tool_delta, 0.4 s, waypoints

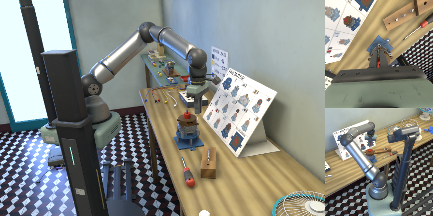R 123 444 1037, 0 100 0, -56 0 -83, 7. Base. Camera 610, -2 38 93, 100 7 0

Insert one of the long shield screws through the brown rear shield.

R500501505499500500493
